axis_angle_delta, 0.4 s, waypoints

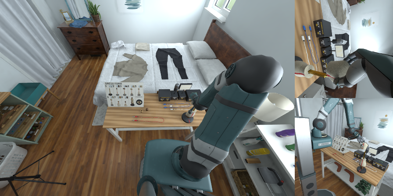R 511 -164 347, 24 -59 -77, 92 38 0, 46, tips 16 14 125, 22 76 126, 4 74 125. Base. Head 7 55. Camera 12 181 1019, 58 7 -81, 12 -99 0

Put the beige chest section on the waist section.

position: 0.1 -3.0 0.1; rotation: -0.06 -0.13 -0.99 3.5; gripper: 3.1; thumb: -0.1 0.7 -0.1; index: -0.1 -0.6 0.0; middle: 0.0 0.0 -0.1
base: 0.0 0.0 0.0
